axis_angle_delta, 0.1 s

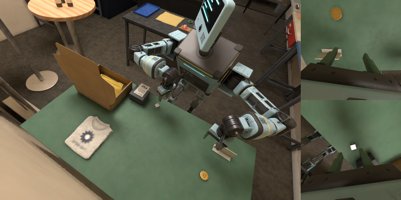R 429 -39 152, 1 0 -100, 97 -22 1, 50. L 479 352 157, 3 3 -100, -9 -100 -3, 78. Base. Camera 961 213 900, -49 -33 -81, -66 74 10

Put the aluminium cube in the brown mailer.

right position: 0.0 -0.1 -0.2
left position: 0.3 0.2 -0.3
base: 0.0 0.0 0.0
